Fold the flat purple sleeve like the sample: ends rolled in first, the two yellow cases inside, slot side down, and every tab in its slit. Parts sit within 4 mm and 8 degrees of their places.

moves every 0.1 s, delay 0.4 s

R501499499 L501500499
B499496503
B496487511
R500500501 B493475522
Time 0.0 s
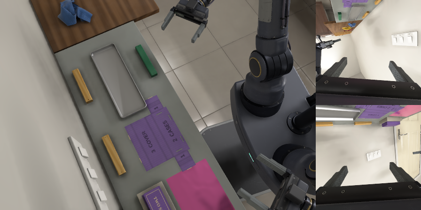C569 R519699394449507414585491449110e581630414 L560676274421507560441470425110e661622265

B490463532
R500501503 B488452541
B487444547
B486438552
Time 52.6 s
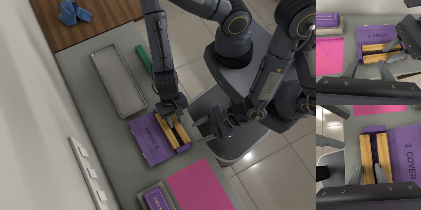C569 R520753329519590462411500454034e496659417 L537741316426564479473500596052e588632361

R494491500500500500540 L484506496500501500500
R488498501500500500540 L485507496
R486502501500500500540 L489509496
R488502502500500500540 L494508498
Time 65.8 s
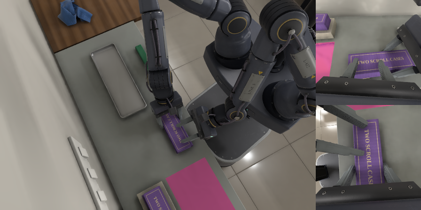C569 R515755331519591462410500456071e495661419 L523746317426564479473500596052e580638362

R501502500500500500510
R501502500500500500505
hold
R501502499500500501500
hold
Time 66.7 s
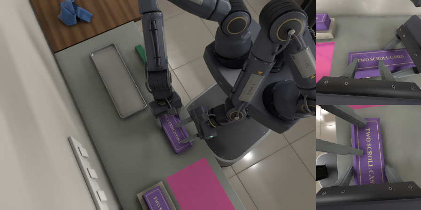C569 R514755331518591462410500456077e495662419 L522746317426564479473500596052e580638362

R502497500
R501497500
hold
hold
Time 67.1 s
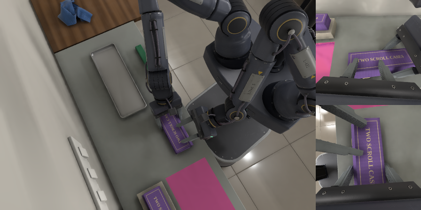C569 R514755331518591462410500456077e495661419 L523746317426564479473500596052e580638362

R500499499500500500495
R500500499
R499500499
R499500499
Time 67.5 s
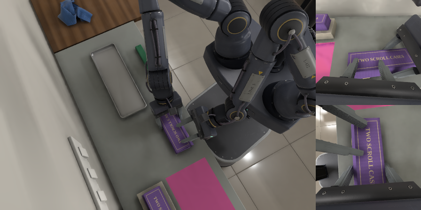C569 R514755331518591462410500456077e495661419 L523746317426564479473500596052e580638362

R499499498500500500495
hold
R501499499500500500497
R501499500
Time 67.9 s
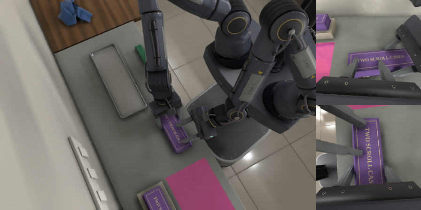C569 R514755330519591462410500455073e495661419 L522746317426564479473500596052e580638362

hold
hold
hold
hold
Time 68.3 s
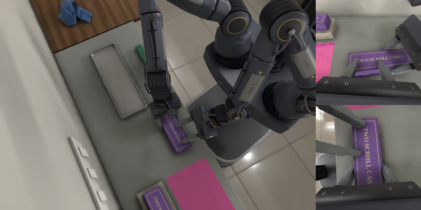C569 R513755330519591462411500455067e494662419 L523746317426564479473500596052e580638362

L502502500
R501498500 L502505500
L502506500
L501504500
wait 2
R502499500500500500497
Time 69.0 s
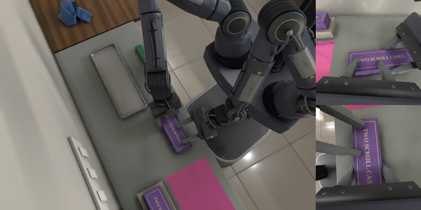C569 R513755330519591463411500455067e494662419 L523747317426564479473500596052e580639362

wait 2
R501498500500500500497
hold
R501498500499500500497
hold
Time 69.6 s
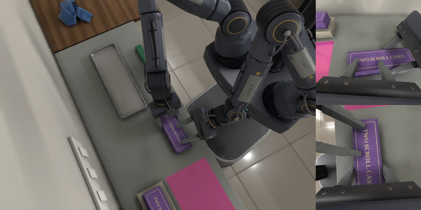C569 R513755330519591463411500455065e494662419 L523747317426564479473500596052e579640362

R501500500 L502503500
R501501499500500500500 L502505500
L503507500
L503509500
L503509499501500498500
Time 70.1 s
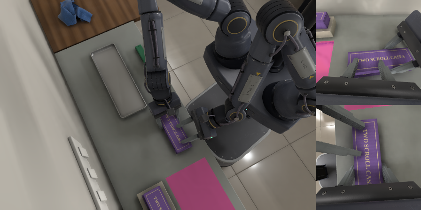C569 R513755330519591462411500455064e495662419 L523747317426564479473500596052e579640362

hold
hold
hold
R501500499500500500511 L502504499
